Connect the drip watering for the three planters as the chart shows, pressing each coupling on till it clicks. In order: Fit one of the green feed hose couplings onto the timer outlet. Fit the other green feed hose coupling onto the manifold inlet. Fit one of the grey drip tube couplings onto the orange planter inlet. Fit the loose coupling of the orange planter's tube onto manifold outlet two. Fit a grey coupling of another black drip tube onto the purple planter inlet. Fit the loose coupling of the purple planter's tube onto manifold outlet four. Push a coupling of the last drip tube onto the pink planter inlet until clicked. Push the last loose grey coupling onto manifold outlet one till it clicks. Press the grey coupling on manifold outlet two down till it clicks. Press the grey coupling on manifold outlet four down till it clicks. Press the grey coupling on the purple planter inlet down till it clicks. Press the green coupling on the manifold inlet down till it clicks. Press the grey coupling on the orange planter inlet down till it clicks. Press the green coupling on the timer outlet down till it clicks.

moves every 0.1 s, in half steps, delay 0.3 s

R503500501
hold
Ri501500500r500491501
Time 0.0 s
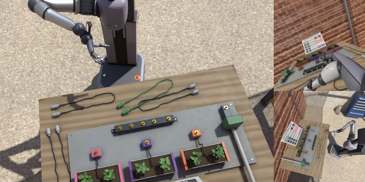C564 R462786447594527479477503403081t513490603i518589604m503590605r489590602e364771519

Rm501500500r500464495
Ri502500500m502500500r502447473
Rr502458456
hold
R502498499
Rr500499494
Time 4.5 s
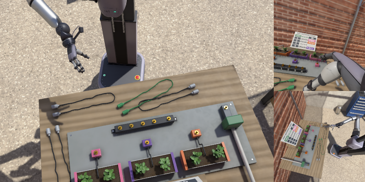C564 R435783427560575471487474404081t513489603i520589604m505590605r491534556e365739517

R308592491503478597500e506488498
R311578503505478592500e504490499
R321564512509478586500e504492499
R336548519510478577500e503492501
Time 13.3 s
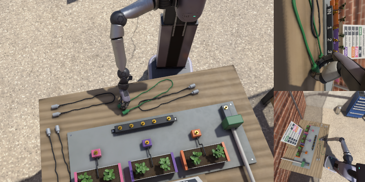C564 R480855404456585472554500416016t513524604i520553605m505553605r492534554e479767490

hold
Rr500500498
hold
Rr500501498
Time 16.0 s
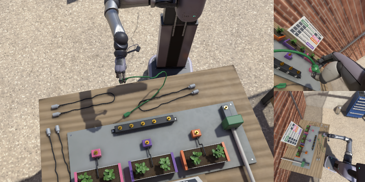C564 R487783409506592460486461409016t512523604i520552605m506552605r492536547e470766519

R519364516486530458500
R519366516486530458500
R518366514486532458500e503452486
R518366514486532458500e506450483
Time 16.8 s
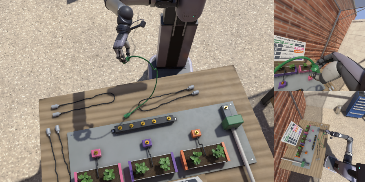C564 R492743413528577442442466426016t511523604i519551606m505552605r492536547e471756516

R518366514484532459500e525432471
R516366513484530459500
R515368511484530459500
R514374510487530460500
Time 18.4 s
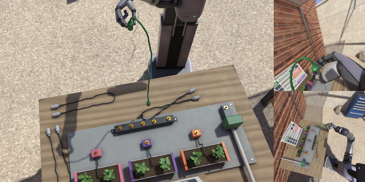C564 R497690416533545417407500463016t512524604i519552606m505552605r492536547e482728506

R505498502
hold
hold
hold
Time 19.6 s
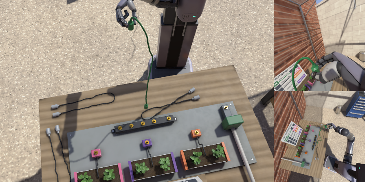C564 R497690416533546417407500463016t512524604i519552606m505552605r492536547e483728506

hold
hold
hold
hold
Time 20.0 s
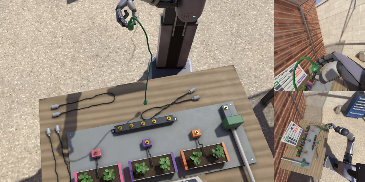C564 R497690416533546417407500463016t512524604i519552606m505552605r492536547e483728506

hold
hold
hold
hold
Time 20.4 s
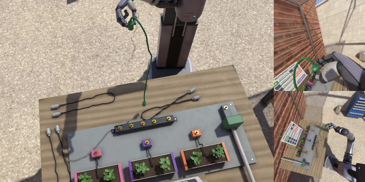C564 R497690416533546417407500463016t512524604i519552606m505552605r492536547e483728506

hold
R486504518500498500500e485522501
R469516535500496500500e473540513
R464546557501492502500e456568530
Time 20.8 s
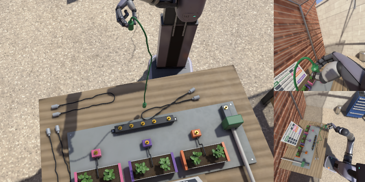C564 R497690416533546417407500463016t512524604i519552606m505552605r492536547e483728506

R474576566501490502500e448590543
R507604557503488501500
R543620541503486501500
R572628522503486503500
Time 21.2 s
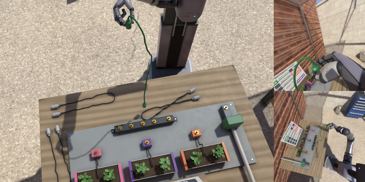C564 R494692420534546418408500461016t512524604i519552606m505552605r492536547e479732507

R588628507503486503500
R598626499503486501500
R600622494503486501500t502520493i499489496m500493498
R605620490503484501500
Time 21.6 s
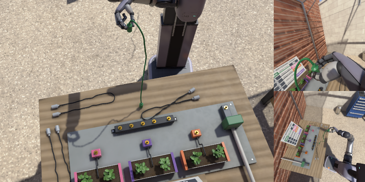C564 R497709427539547421410499456016t512524604i519552606m505552605r492536547e473746514

R608618487503484501500
R610616486503484501500t502513496i498492497m500495498
R611614483503486501500t503513496
R613612483503486501500
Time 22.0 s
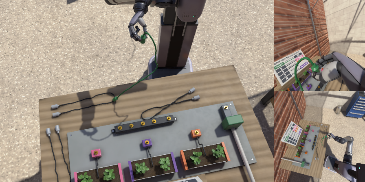C564 R511728427544548424414499450016t512524604i520552606m505553605r492536547e471753516

R614612480503486501500t503514496
R614612478503484501500
R614612478503484501500
R614610478503484501500
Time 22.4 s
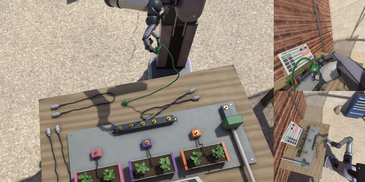C564 R528745424549549428418498443016t512523604i520552605m506553605r492536547e472753513

R616610477503486501500
R616608477503486501500
R617608475503486501500
R617608475503486501500
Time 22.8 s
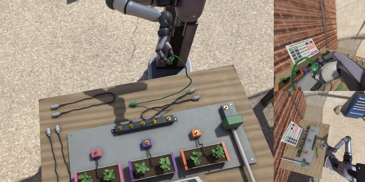C564 R544762421553550432422499437016t512523604i520552605m506553605r492536547e475747503

R617606475503486501500t502515495
R617606475503484501500t502514496
R617606475503484501500t502515495
R617606475503484501500t502517495i499490497m499494498e606546408
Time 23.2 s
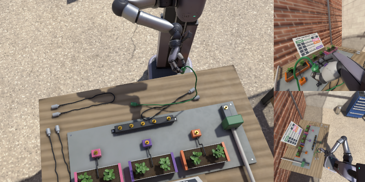C564 R562778417558552437426499432016t512523604i520552605m506552605r492536547e486743486

R617606475503486501500t503519494i499489496m499493497e605556417
R619606474501486502500t503520493m499492497
R619604474501486502500i498489496m500492497
R619604476501486502500
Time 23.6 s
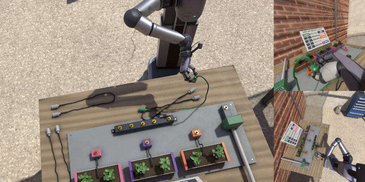C564 R579795413562553442432499427016t512524604i520552606m505553605r492536547e501746470

R617604475503486501500
R611600477503486501500
R603594478503488501500
R589580481501490502500
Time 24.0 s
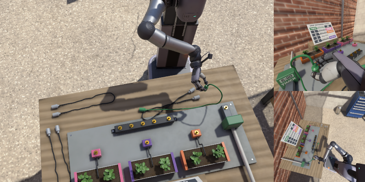C564 R596811409565554447437499422016t513524604i520552605m505552605r492536547e517755459

R572564486501492502500
R548540490
R526522496500496500500
Rt502513496i499492497m500495498
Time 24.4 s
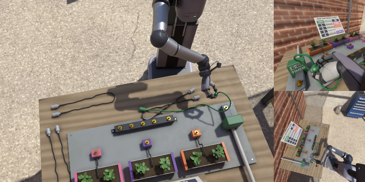C564 R612826405568555452442500418016t513524604i520552605m505552605r492536547e533765455

hold
hold
hold
hold
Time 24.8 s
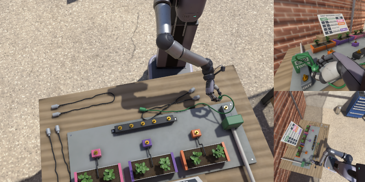C564 R618831404569556454445500417016t513524604i520552605m506552605r492536547e539770455

hold
R498498501
hold
R498498501
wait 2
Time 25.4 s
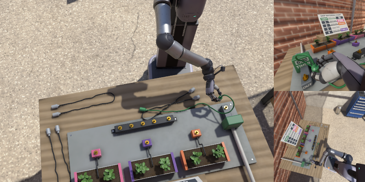C564 R618831404569556454445500417016t513523604i520552605m506552605r492536547e539770455

hold
R514498492t502520493i498489496m499492497
R530500482t502521493
R550504473i497488496
R560508467
R558514467499500498500
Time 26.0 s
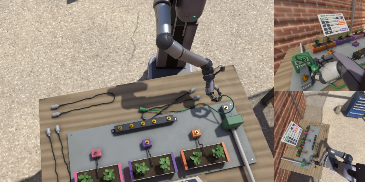C564 R618831403569556454445500417016t513524604i521552605m506552605r492536547e539770455

R550518473
R533522481
R518522491
R507524497
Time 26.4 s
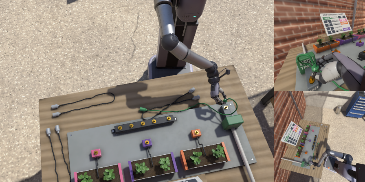C564 R626832399569556454445500417016t513524604i519552605m505552605r492536547e547772456

R503524501
R501528502e507526506
R501528502e505528507
R501528502
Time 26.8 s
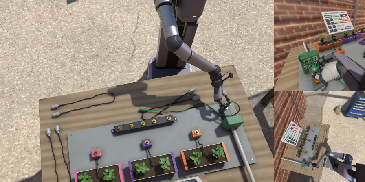C564 R630836396570555454445500417016t513524604i519552605m505552605r492536547e552776457

R501526502t501523492m500491497
R501524502t500525490i499486495m500490496
Rt500528488i498484494m499489495
Rt500529487i497483493
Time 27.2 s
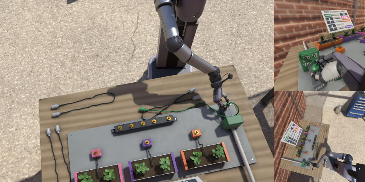C564 R630839396570555453445500417016t514524604i519552605m505552605r492536547e553779458

Rm499488495
Rt499528488
hold
hold
